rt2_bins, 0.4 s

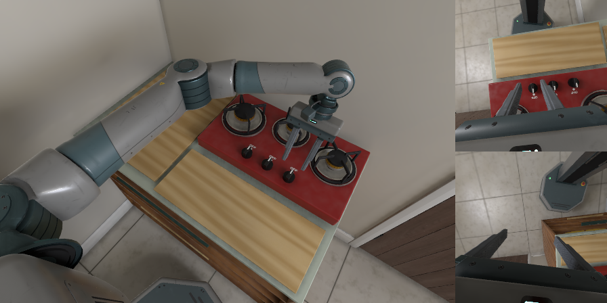R 360 -357 296, -1 0 -100, 0 100 0, 128. L 659 107 206, -30 -8 -95, -27 96 0, 51. Base. Camera 256 -64 827, 36 43 -83, 77 -64 0

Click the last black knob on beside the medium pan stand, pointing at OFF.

0 128 128 128 128 128 128 0 124 127 138 128 127 128 21 128 128 128
